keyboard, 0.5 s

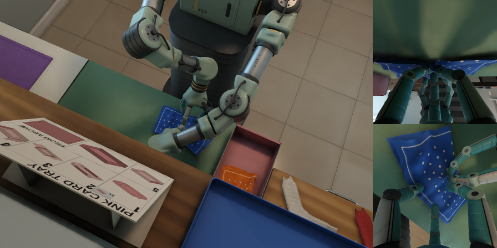R 45 1159 515, -21 88 -43, -97 -22 2, 54, tips 0 -35 147, 30 17 147, -30 18 147. L 11 1172 453, 29 80 53, -95 30 8, 2, tips 0 6 147, 7 -8 148, -8 -6 148. Base. Camera 1191, 3 92 39, 100 -3 0

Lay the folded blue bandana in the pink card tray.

R> f3 s1
